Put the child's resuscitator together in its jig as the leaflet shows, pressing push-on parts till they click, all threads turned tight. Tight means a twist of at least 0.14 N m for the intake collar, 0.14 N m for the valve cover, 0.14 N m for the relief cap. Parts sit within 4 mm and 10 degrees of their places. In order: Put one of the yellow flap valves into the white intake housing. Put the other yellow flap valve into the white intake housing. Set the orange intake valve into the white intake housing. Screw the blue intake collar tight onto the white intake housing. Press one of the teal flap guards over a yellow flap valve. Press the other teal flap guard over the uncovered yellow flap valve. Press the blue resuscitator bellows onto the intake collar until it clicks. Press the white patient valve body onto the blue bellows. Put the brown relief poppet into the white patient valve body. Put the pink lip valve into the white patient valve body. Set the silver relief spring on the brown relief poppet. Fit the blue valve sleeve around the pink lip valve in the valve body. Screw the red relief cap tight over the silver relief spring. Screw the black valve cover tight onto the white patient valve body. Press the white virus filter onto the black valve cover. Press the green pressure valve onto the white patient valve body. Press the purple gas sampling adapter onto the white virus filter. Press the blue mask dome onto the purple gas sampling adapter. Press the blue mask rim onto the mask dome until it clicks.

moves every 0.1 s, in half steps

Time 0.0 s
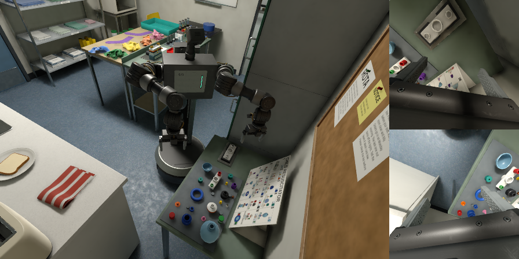C544 R485705417500600500599500516110e440622459 L603718453500600500599500516110e549634476

hold
R499500516500494500500
R499500538500484500500
R497498565500474500500
R497498585500466500500
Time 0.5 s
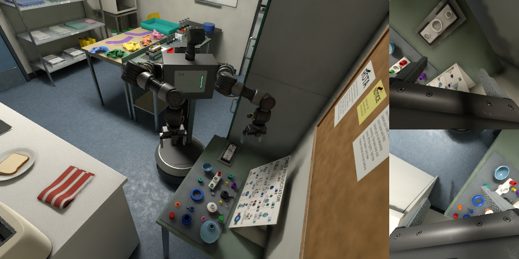C544 R485705426500600500596500529110e435621460 L603718453500600500599500516110e549634476

R496498598500460500500e456478516
R497500599500458500500e462478516
R497500599500458500500e469480514
R497500599503458500500e475484511
R496500600503460500500e483484511
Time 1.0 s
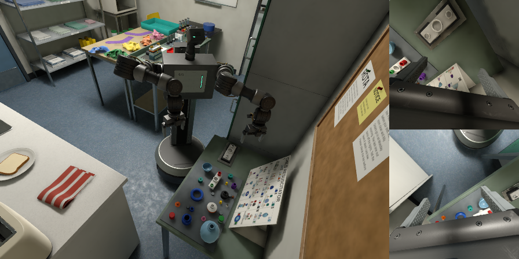C544 R484705452500600500579500561110e426616463 L603718453500600500599500516110e549634476

R496500598503460500500
R496498583501466501500
R499500564501474501500
R500500537501484499500
hold
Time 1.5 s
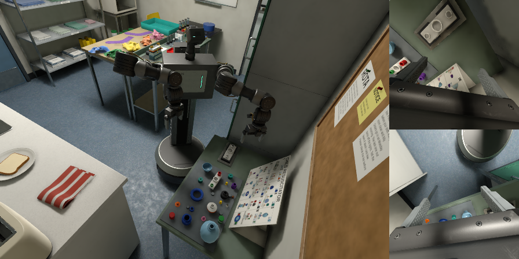C544 R483705468500600500563500578110e425613465 L603718453500600500599500516110e549634476

R500500503
hold
hold
hold
hold
B500500497
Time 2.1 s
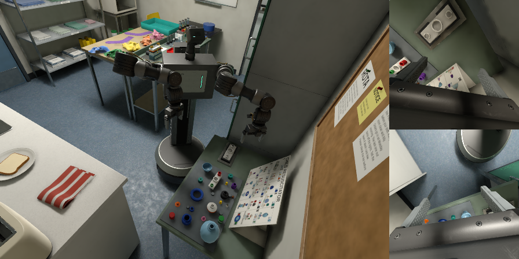C544 R483705468501600500563500578110e425613465 L603718453500600500599500516110e549634476

B500500488
B500500476
R497500500 L497498500 B500500464
R494500500 L496498499 B500500453
L496498499 B500500443
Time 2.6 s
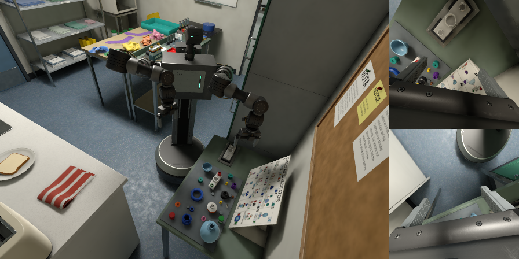C544 R471705471500600500571500570110e415613472 L589718441500600500600500505110e540634472

B500500434
L497500500 B500500427
B500500423
R499500501 B500500420
B500500419
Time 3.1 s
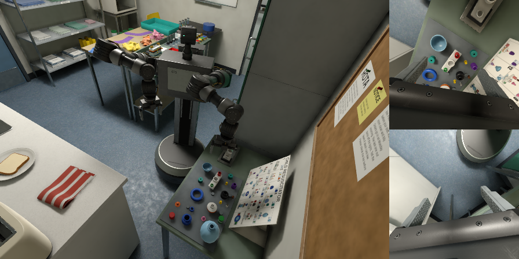C544 R444705482501600500587500548110e391613498 L550718422500600500597500477110e512634465

B500500419
B500500422
B500500426
B500500433
B500500438
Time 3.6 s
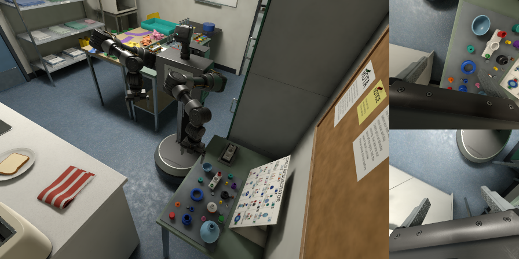C544 R422705500501600500597499524110e375613530 L508718414500600500588500453110e483634466

B500500448
L503500500 B500500459
R501498499501500501500 B500500471
L504500499 B500500484
R504500496 L506500497 B502500494
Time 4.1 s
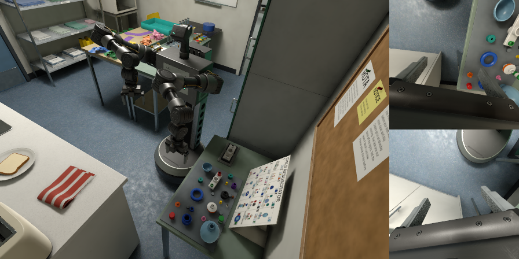C544 R415705509500600500599500512110e371613547 L490718414500600500582500443110e468634469

R504500499 L504500499 B509500500
B520500500
B533500500
B545500500
B555500500
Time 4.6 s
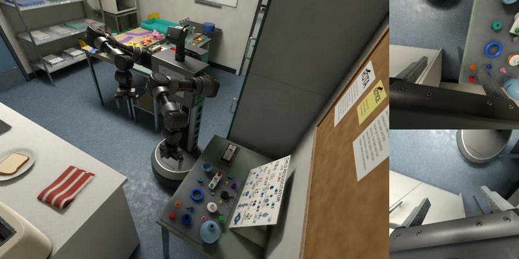C544 R406705496500600500599500512110e364613536 L482718402500600500582500443110e461634458

B561500499
B565500499
B567500499
B567500499
B565500499
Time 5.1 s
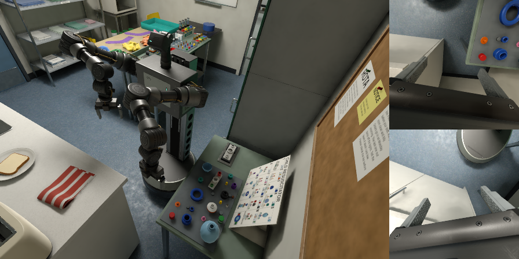C544 R386705468500600500599500512110e345613509 L462718373500600500582500442110e442634431

B558500499
B551500500
B542500500
B531500500
B517500499
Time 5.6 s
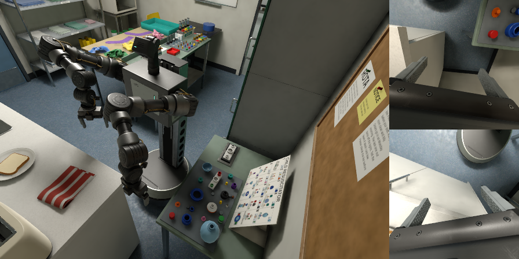C544 R373705450500600501599500512110e331613489 L448718355500600500582500442110e427634411

hold
hold
hold
hold
hold
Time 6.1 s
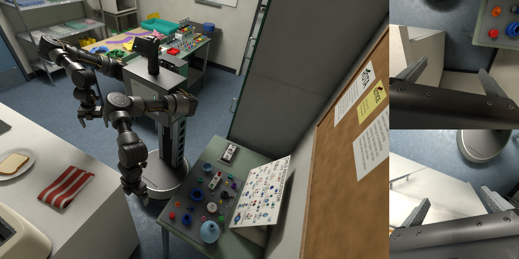C544 R373705450500600500599500512110e330613488 L448718355500600500582500442110e426634410

hold
hold
hold
L503498500
L510492496499498499500
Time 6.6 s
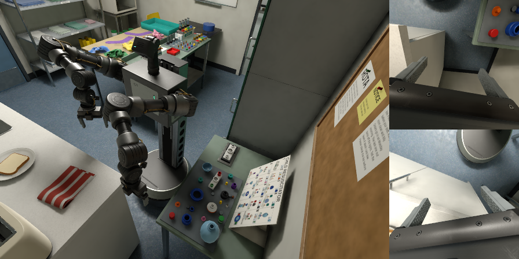C544 R373705450500600500599500512110e330613488 L449718355500600500582500442110e426634410

L525476489497494494500
L549454484493490490500
L572430482490484484500
L595408482487478482500
L612390487486472477500e516464504
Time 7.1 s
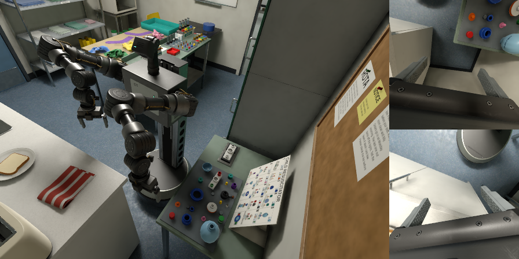C544 R373705450500600500599500512110e330613488 L465702351512599493588486454110e429628410

L629370499484466476500e517460506
L639354517483460475500e521452510
L644346540483454477500e524444513
L646342566484448479500e527442516
L643340595484442484500e530440518
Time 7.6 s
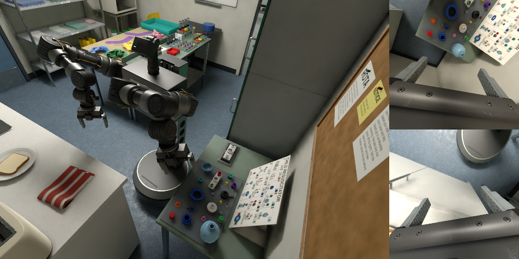C544 R373705450500600500599500512110e330613488 L501664360535593488593464494110e434615413

L632352620486438489500e533442521
L615368643486438494500e531444525
L598386660486436500500e531446528
L575408668486436506500e533448530
L555430668487438510500e533452530
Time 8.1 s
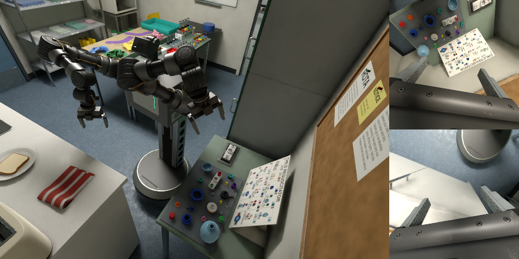C544 R373705450500600500599500512110e330613488 L526634398539592497581468549110e443600420

L535452663487444516500e530456530
L514470647487450518500e530462527
L500484633489454520500e527466527
L492494613490460521500e524472524
L487500592492466520500e521476518
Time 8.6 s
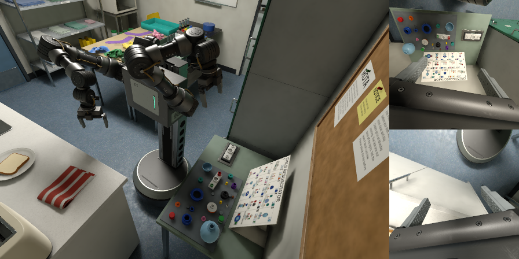C544 R373705450500600500599500512110e330613488 L528629432523597498559488580110e450590428

L486504574492472517500e517482514
L486504554493480513500e511488511
L487504535497488508500
L493502518500494506500
hold
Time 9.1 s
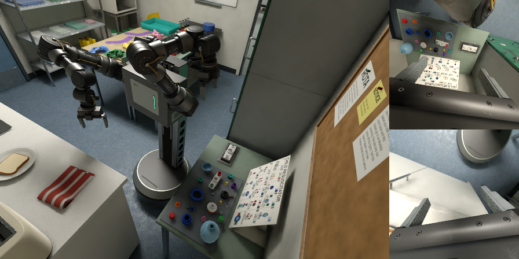C544 R373705450500600500599500512110e330613488 L525630443515599496549496587110e453587431

L500500500
hold
hold
hold
Le508500489
Le520500472
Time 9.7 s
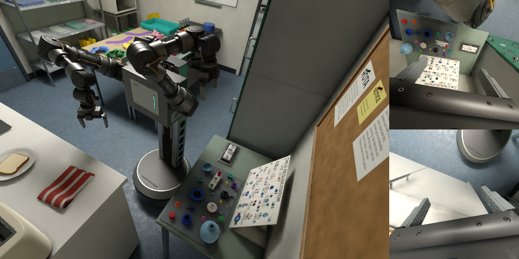C544 R373705450500600500599500512110e330613488 L525630443515599496549496587110e453587430

Le525500466
hold
hold
hold
hold
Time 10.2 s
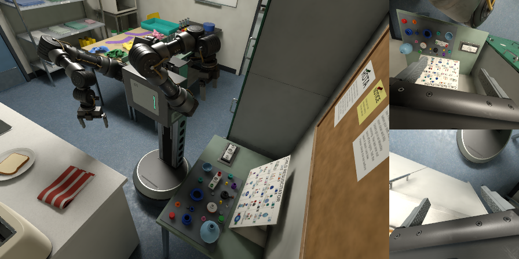C544 R373705450500600500599500512110e330613488 L525630443515599496549496587110e457587426

B500500502
B500500506
B501500512
B501500519
B502500525
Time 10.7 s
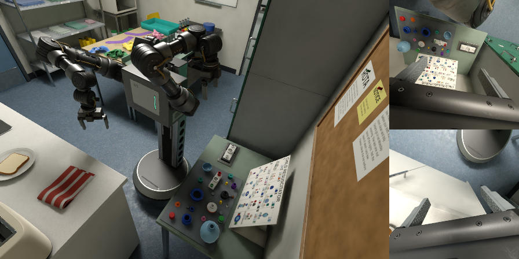C544 R376705447500600500599500516110e330613484 L527630445515599497545496589110e459587426

R501500499 L501500501 B502500532
L503500500500498500500 B502500538
B502500543
B503500548
L501500501 B504500554
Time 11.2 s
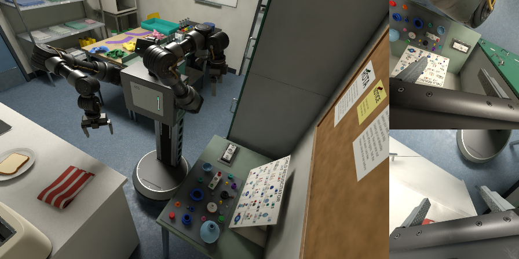C544 R386705434500600500595500530110e335613466 L536630455516599499531496595110e471587425

B504500559
R501500499 B504500564
B504500568
B504500572
L501500501 B504500575
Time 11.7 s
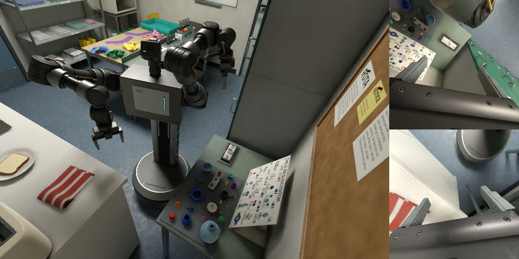C544 R406705417500600500585500552110e348613437 L547630474515599503507496600110e490587429

B505500579
B505500582
B505500585
L501500501 B505500586
B506500588
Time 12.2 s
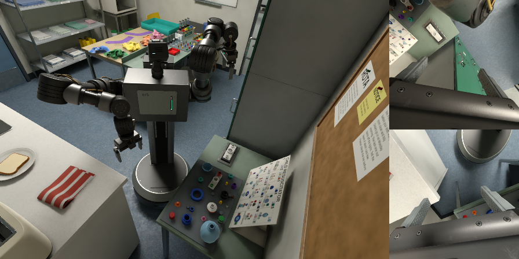C544 R436705404500600500566500575110e374613406 L553630500514599507477496597110e512587440

B506500590
B506500590
B505500590
B505500589
B506500590
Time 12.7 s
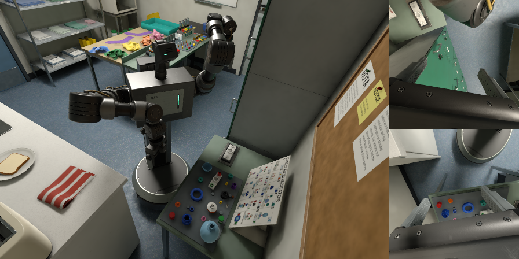C544 R470705400500600500539500592110e411613383 L551630528511599511447496585110e531587459

B506500589
B506500588
B505500586
B505500583
B505500580
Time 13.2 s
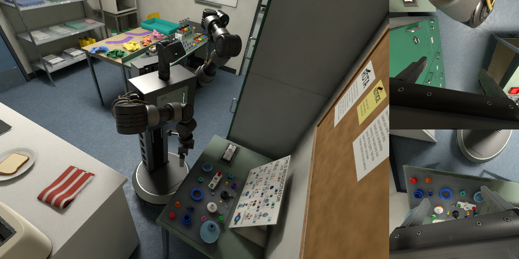C544 R503705407500600500509500600110e452613372 L541630554507599514424496565110e543587481

B505500576
L499500499 B505500572
B504500568
B504500563
B504500559
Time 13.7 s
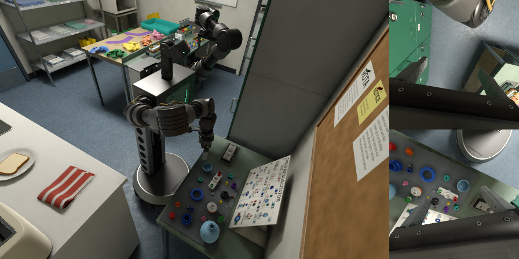C544 R526705419500600500484500599110e487613374 L527630571503599515410496544110e547587502

B504500553
B503500549
B503500542
R499500499 L500500500 B503500537
B502500531
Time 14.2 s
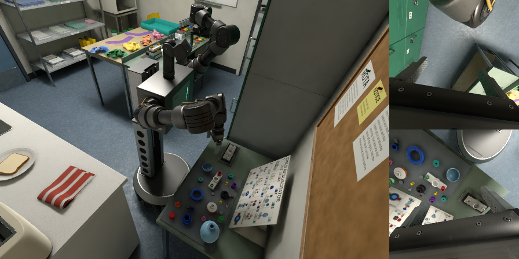C544 R540705430500600500469500595110e510613379 L516630580501599515404496529110e547587516

B501500525
B501500518
L499498499 B501500512
R499500499 B501500506
hold
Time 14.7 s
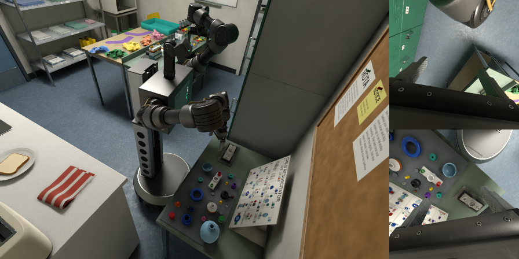C544 R544705434500600500464500593110e517613382 L513629582500599515403496524110e546587521

L501500499
hold
hold
hold
R500494500e500494500 L500494500e500494500
R500478500e500478500 L500478500e500478500
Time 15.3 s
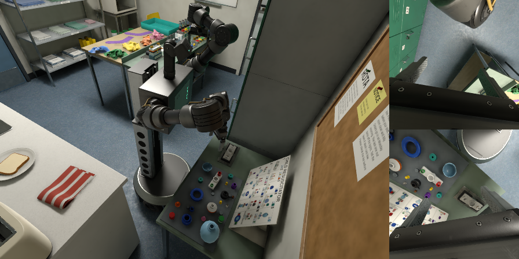C544 R544705434500600500464500593110e517613382 L513629582500599516403496524110e546587520

R500460500e500462500 L500460500e499462499
R500450500e497452500 L499450501e494452497
R499450501e497452500 L499450501e492452497
R500454500e500456500 L500454500e497454500
R500468500e504464499 L500468500e513464504
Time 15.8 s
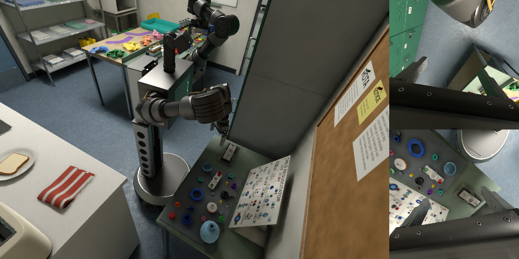C544 R543693434500600500464500593110e517602382 L513618582500599516403496525110e545576520

L500486500e513482504
R500498500 Le506496503
hold
hold
hold
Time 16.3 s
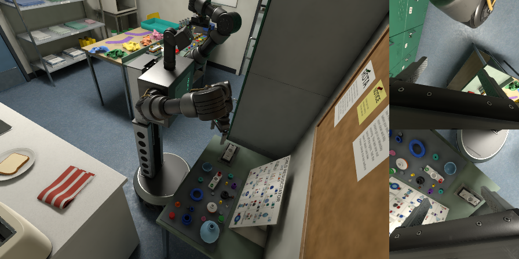C544 R544691434500600500464500593110e517599382 L513616582500599516403496524110e546573521

R501498499500500500460
R507492493500500500460
R514492483500498500460
R524522470500490500460
R534560460500480500460
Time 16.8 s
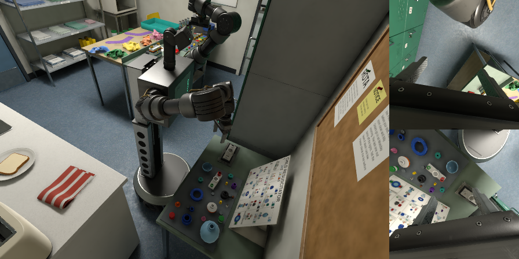C544 R546691431500600500461500592070e517600380 L513616583500599515403496525110e546573520

R538586453500474500460
R541592453500470500470
R540592455500470500500e524562484
R538592456499470499500e521560487
R538590456500470497500e518562487 L499500501
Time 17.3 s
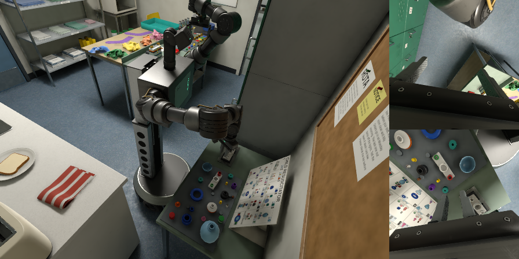C544 R556714419499600500440499580025e523617376 L513616582500599516403496525110e546573521

R538592456500470497500e518564490
R538592453500470500500
R537594455500470500500
R534592460500474497500
R530592467500482497500
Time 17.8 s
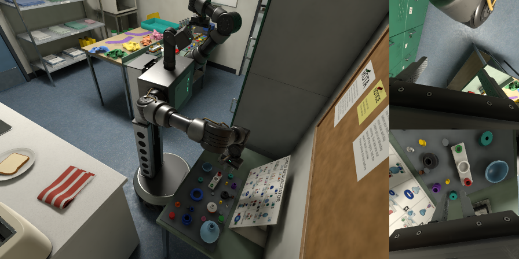C544 R566738408499600500421499562025e528634374 L513616582500599516403496525110e547573521

R521590479499490499500
R513588487e511580506
R506568494e506562500
R501544499
R500520500
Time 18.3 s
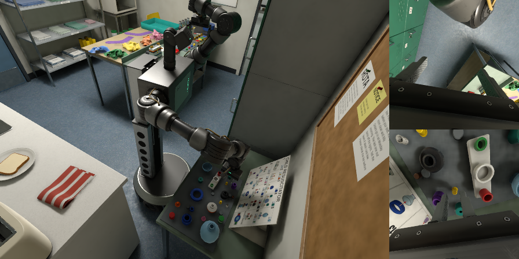C544 R569757404500600500419500558025e530650375 L513616582500599516403496525110e546573520

hold
R500500500
hold
hold
R500512500
R499522501
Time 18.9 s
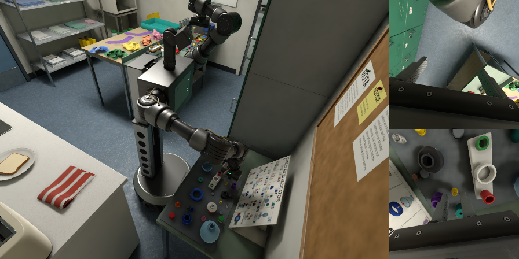C544 R569759404500600500419500558025e530651375 L513616582500599516403496525110e547573520

R499524501
R501518501
R501512501
hold
hold
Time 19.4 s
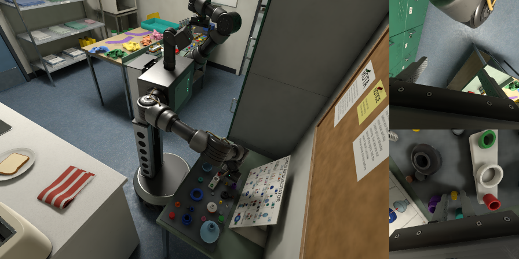C544 R569763405500600500419500558025e531654376 L513616582500599516403496525110e547573520

R500500500501500499483
hold
hold
hold
R500494500
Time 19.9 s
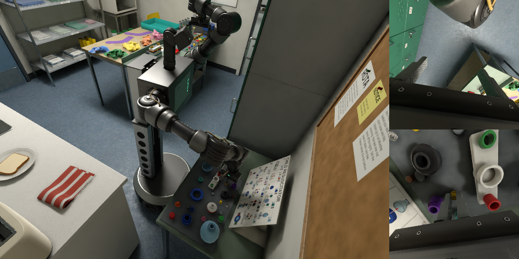C544 R569763405500600500419500558011e531655376 L513616582500599516403496525110e547573520

R500476503
R503456511
R511450545500494500500
R521458581499488501500e538470555
R528472607499480501500e551482576
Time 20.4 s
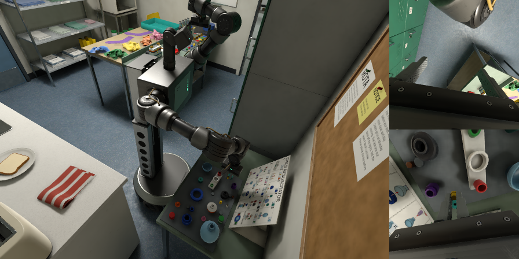C544 R571754413500600500416500555011e534649380 L513616582500599516403496524110e546573520

R533482615500476500500e550490586
R533490617501472501500e547498595 L501500501
R533494615501472501500
R533492615500472500500
R530492615500474500500
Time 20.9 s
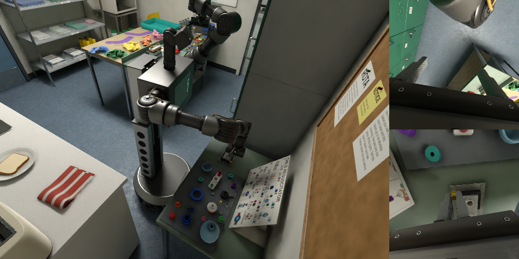C544 R579751442500600500406499534011e545648404 L513616582500599516403496525110e546573520

R531492616500474500500
R533494617501474499500e521500612
R531496610500474497500e513508609
R528500602500478497500e507524600
R518512575500486500500
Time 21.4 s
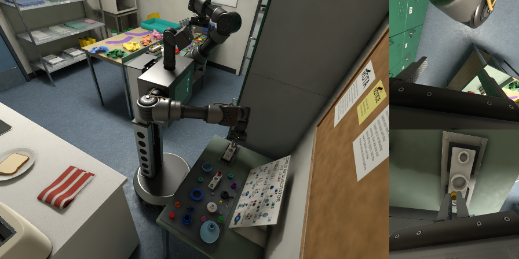C544 R587750471500600500401500512011e550651432 L513616582500599516403496525110e547573520

R513520547
R507516518
hold
hold
R499500499
